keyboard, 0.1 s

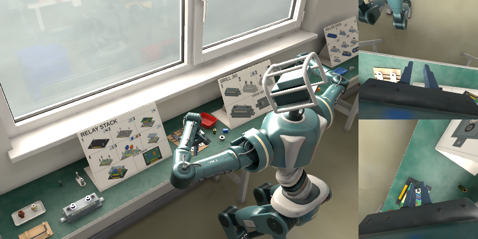R 735 1130 1788, -1 100 0, -98 -1 21, 12. L 61 1097 1145, 0 100 -1, -84 0 -54, 28. Base. Camera 1229, 0 61 79, 100 0 0

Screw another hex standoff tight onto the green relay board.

R> d12 f7 w10 q1 x12
